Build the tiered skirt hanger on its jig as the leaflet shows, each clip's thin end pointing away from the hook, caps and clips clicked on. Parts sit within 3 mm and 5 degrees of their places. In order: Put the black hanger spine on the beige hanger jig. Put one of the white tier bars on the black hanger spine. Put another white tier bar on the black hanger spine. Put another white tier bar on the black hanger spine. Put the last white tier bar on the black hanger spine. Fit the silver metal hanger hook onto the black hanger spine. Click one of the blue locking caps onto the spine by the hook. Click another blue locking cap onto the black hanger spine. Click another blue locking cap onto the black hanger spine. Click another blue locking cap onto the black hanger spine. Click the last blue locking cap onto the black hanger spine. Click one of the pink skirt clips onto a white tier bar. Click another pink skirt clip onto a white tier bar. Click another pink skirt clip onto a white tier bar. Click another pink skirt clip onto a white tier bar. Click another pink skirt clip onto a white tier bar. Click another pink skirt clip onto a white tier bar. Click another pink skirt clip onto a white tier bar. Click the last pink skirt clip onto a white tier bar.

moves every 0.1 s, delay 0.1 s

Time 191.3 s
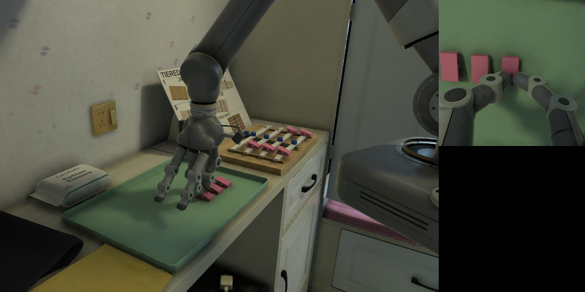C520 R493592437500600500450500414001t500487677i530625657m500511679r470625657e556448424

R502474504t500505497i500493506m500492496r500493506
R509467515t500504498i500492506m500494497r500492506
R515466527i500492506m500493497r500493505
R520476537t500505498i500492505m500492496r500493505
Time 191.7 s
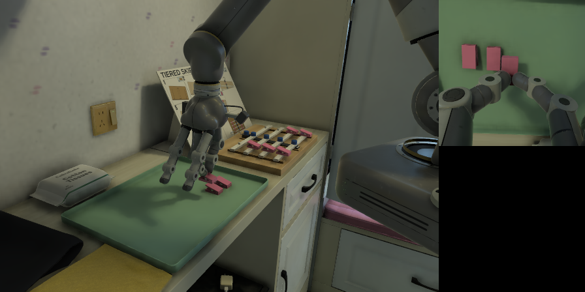C520 R496578443499600500450500414001t500486676i530614665m500511679r470615665e566442422

R524488543t500506498i500492505m500491496r500492505
R525496546t500507497i500492505m500489495r500492505
R526499547t500508497i500492505m500488495r500492505
R526500547i500492505m500487494r500492505
